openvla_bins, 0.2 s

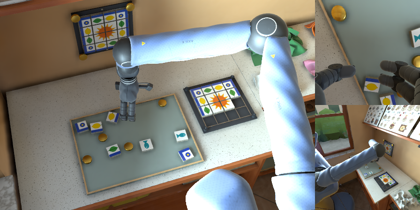R -103 14 1589, -1 58 81, -11 81 -58, 45, tips 0 -34 159, 15 33 161, -15 33 161. Base. Camera 1358, 1 -59 -81

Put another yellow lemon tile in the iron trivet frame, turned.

97 135 130 127 134 136 76 128 128 128 128 128 128 128 128 128 128 128 128
